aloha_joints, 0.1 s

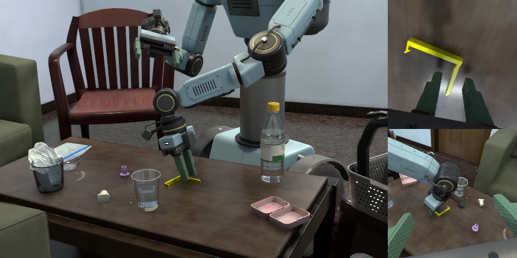R joints 7 15 -17 128 -132 66 -41, 416 -43 715, 52 76 -38, 85 -43 29, 110. L joints 52 11 -73 48 -132 85 -30, 491 180 433, -11 26 -96, -93 -37 0, 30. Torso joints 40. Camera 1240 1137 949, -60 -74 -30, -77 64 -3
[0.902, 0.191, -1.281, 0.831, -2.304, 1.483, -0.515, 0.27, 0.119, 0.264, -0.295, 2.240, -2.303, 1.154, -0.712, 1.00, 0.040]

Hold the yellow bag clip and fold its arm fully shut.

[0.897, 0.182, -1.284, 0.807, -2.307, 1.464, -0.522, 0.27, 0.119, 0.264, -0.295, 2.239, -2.302, 1.153, -0.712, 1.00, 0.040]
